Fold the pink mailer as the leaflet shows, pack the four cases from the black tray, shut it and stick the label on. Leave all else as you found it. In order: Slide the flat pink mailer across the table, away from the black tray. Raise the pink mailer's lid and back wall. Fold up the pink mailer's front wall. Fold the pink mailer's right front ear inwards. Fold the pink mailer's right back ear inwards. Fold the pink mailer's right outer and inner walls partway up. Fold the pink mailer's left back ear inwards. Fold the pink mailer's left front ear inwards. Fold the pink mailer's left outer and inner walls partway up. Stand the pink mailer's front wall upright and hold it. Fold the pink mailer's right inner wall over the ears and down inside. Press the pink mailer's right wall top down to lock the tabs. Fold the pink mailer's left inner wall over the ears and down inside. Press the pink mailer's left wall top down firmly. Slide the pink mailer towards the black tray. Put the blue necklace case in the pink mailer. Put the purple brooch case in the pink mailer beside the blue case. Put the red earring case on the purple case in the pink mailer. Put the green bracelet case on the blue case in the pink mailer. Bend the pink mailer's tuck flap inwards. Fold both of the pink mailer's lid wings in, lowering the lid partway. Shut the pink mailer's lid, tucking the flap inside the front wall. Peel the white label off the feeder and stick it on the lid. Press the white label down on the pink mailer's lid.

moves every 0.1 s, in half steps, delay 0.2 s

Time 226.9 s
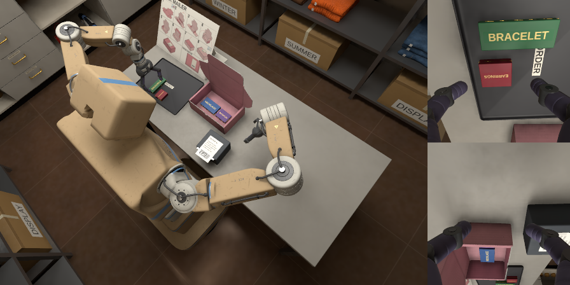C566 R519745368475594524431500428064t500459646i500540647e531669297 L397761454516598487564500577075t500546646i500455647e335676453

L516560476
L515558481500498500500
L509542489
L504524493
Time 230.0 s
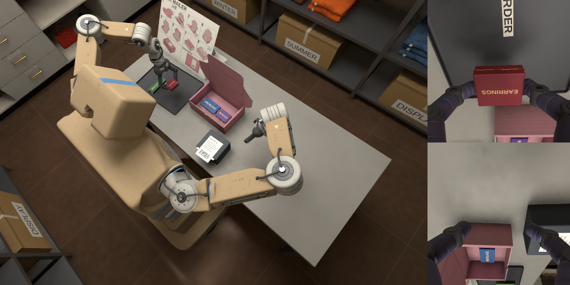C566 R519745368475594524431500428064t500459646i500540647e531669297 L423758452515598486567500574048t500534646i500469646e357673457

L592486457
L585494436
L580498427
L581498423
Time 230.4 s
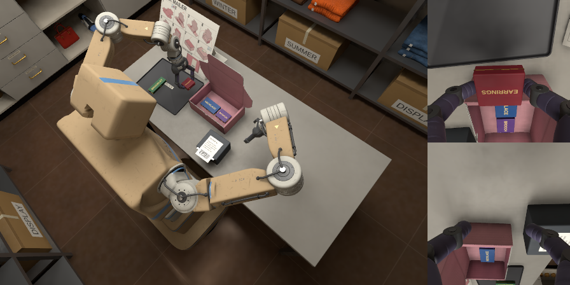C566 R519745368475594524431500428064t500459646i500540647e531669297 L444755446515598486569500572048t500534646i500469646e379669453

L581498423
L581498426
L581500426
L581500426
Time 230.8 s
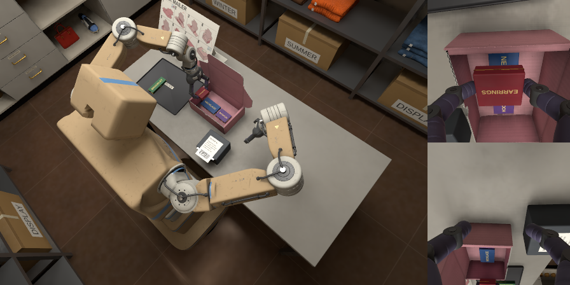C566 R519745368475594524431500428064t500459646i500540647e531669297 L463755430515598486569500572048t500534646i500469646e397671446

L580506427
L571522436
L549556456
L525584482
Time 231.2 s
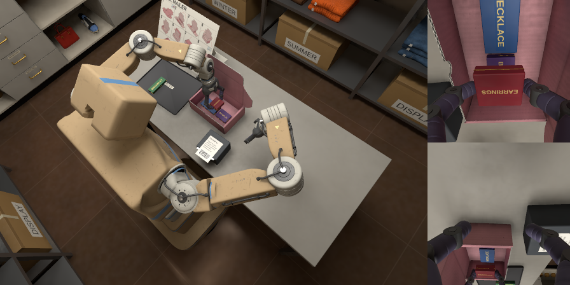C566 R519745367475594524431500428064t500459646i500540647e531669297 L480757415514598486569500572048t500534646i500469646e415673431

L506566497
L499538501
L494514503
L494506500
